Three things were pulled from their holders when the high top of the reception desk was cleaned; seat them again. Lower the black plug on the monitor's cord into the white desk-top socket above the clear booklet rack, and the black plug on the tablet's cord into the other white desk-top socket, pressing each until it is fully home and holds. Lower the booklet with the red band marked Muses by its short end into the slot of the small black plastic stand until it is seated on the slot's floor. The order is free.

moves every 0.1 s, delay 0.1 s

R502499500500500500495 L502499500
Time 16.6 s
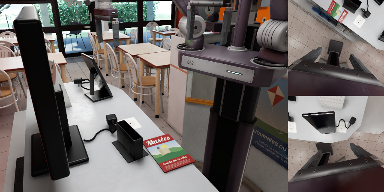C525 R459553507500600500430500571110e522474517 L551536431500600500430500571110e611465451

R496503502498504500500
R487509506496510499486
R475517512492517498500 L501500500
R465523517488523498490
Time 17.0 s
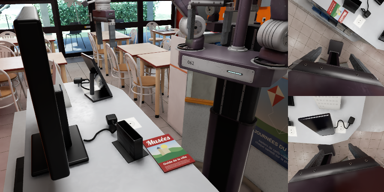C525 R456556509501600496437504578096e519476518 L551536431500600500430500571110e611465451

R459527521486525499500
R457528522486524500490
R457530520487523502500
R458531517487522503491
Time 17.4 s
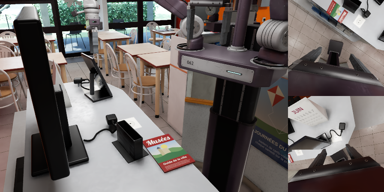C525 R438568517500597477467522592076e504490526 L550536431500600500430500571110e611465451

R460533512486520503500
R462536508486517503500
R470535502490513503500
R481529496494508503500
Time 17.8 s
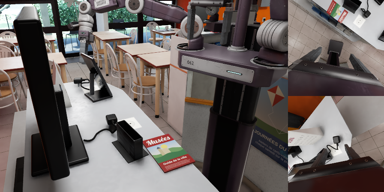C525 R422582521489591460491539592067e493511535 L551536431500600500430500571110e611465451

R492518494
R498507496
hold
hold
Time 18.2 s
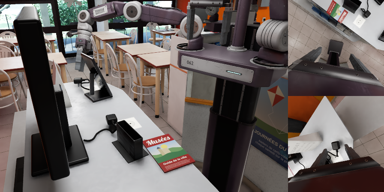C525 R418589520486589458495542591067e490519536 L551536431500600500430500571110e611465451

hold
hold
hold
hold
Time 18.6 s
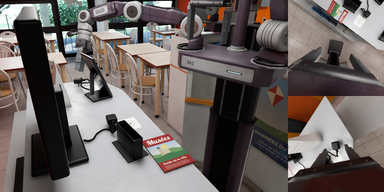C525 R418589520485589458495542591067e490519536 L551536431500600500430500571110e611465451

hold
R503497499
R504497499
hold
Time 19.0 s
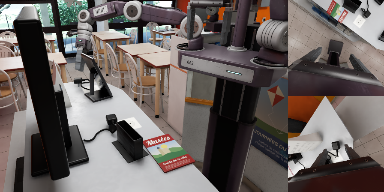C525 R418589520485589458494542591067e490518536 L551536431500600500430500571110e611465451

hold
R501507495500500499492
R500516491500499499500
R500521489500499499500
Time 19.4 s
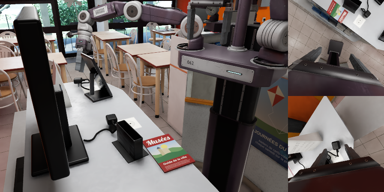C525 R418591518486590458495542591059e490519536 L551536431500600500430500571110e611465451

R499520489
R499518490
R499514492
R500508496
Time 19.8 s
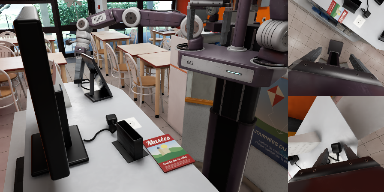C525 R417600514487590458494542591059e488526534 L551536431500600500430500571110e611465451

hold
hold
R502498500500500500460
R502498500500500500460
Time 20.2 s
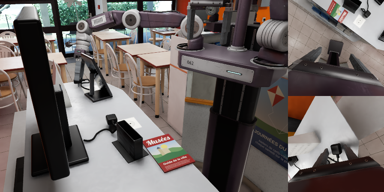C525 R417601514487590458494542591059e488528533 L551536431500600500430500571110e611465451

R502499500500500500460
R502499500500500500460
R502498500500500500490
R502498500500500501490
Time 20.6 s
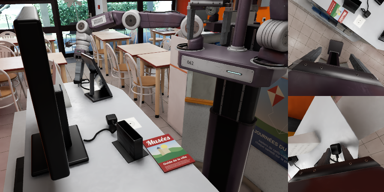C525 R417601514487590458494542591042e488529533 L551536431500600500430500571110e611465451

R502499500500500501490
hold
hold
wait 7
R503489499500507500500
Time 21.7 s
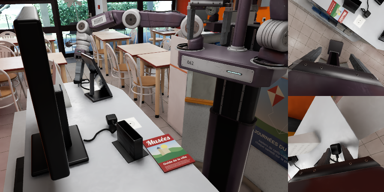C525 R417601514487590457494542590042e488527533 L551536431500600500430500571110e611465451

R505479498500514500500
R510477495500522500500
R515481493500528500500
R519486491500531499500
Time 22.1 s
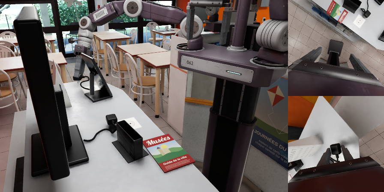C525 R418595513479589461511542590042e492511532 L550536431500600500430500571110e611465451

R521491490500532499500
R522496489500533499500
R521499490499532499500
R519500491499529500500
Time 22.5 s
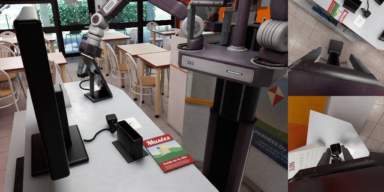C525 R426591509464590474550542575042e502492525 L551536431500600500430500571110e611465451

R516501493500527500500
R514503494500524499500
R511505494500521499500
R508506495500518500500
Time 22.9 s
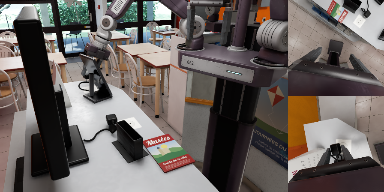C525 R432592506457590490576542550042e507486517 L551536431500600500430500571110e611465451

R505504497500511500500
hold
hold
R502499500499500501500
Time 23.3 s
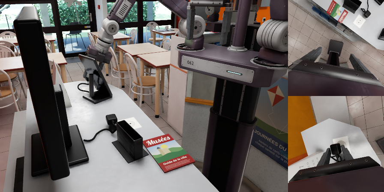C525 R434594505456590497583542537042e507487514 L551536431500600500430500571110e611465451

hold
hold
hold
R502506499500501501500
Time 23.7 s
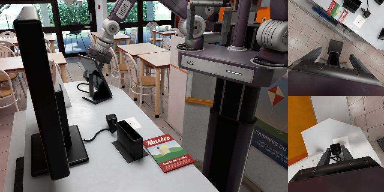C525 R434595505455589497583542537042e507486514 L551536431500600500430500571110e611465451

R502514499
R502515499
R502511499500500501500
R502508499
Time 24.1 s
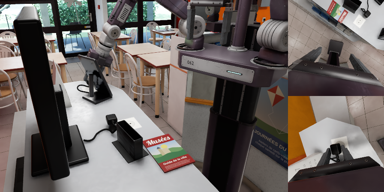C525 R434600505455589497583543536042e504490513 L551536431500600500430500571110e611465451

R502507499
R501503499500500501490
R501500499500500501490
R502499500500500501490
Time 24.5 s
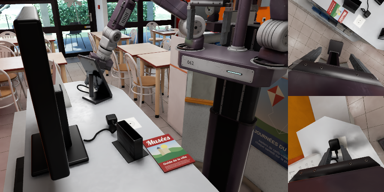C525 R434603505455589497582543536035e503491513 L551536431500600500430500571110e611465451

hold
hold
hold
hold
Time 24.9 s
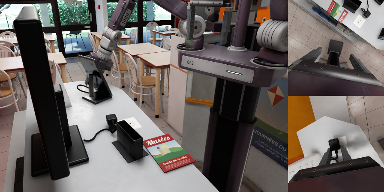C525 R434603505454589497582544536035e503491513 L551536431500600500430500571110e611465451

R501499500500500501510
R501499500500500501507
R502499500
hold
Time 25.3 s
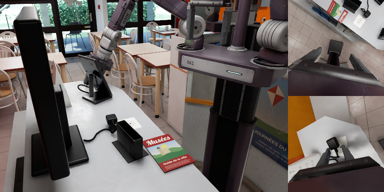C525 R434603505454589496582544536042e503491513 L551536431500600500430500571110e611465451

R504495500
R507490500
R506485501
R501482502
